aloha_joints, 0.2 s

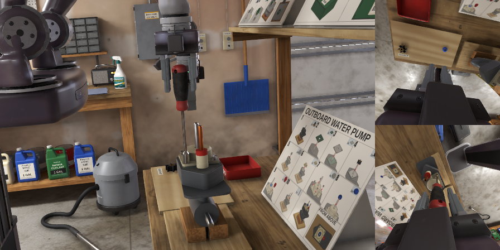R joints -11 4 29 109 0 39 114, 376 -130 391, -1 0 -100, -97 24 1, 48. L joints -1 30 24 101 0 25 1, 437 184 284, 0 0 -100, 1 -100 0, 19. Torso joints 991. Base. Camera 267 -1110 533, 12 97 -23, 99 -14 -7
[-0.013, 0.518, 0.421, 1.760, 0.000, 0.438, 0.019, 0.20, -0.185, 0.073, 0.499, 1.904, -0.002, 0.673, 1.995, 0.51, 0.991, 0.000, 0.000, 0.000]

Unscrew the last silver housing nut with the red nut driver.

[-0.013, 0.518, 0.421, 1.760, 0.001, 0.438, 0.018, 0.20, -0.186, 0.067, 0.501, 1.909, -0.007, 0.662, 2.419, 0.09, 0.990, 0.000, 0.000, 0.000]
